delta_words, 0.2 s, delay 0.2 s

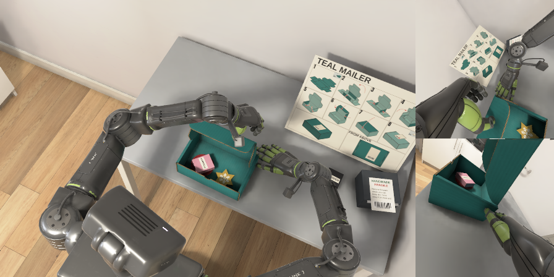R 255 1326 583, -7 100 7, -66 -10 74, 29, tips 56 104 74, 27 143 98, 4 153 102, -18 145 97, -40 123 85. L 131 1085 605, 0 100 -1, -89 -1 -45, 46, tips 15 -16 124, 21 -77 125, 4 -77 125, -12 -78 122, -28 -80 109. Base. Camera 2136, 1 88 48, 100 -1 0

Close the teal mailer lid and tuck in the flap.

R right 0 tipaway 0 close 2t499500500i500499500m500500500r500500500l500500500 L left 20 down 31 near 38 tipaway 3 tipright 6 open 1t500500500i500501500m500500500r500500500 B500500500
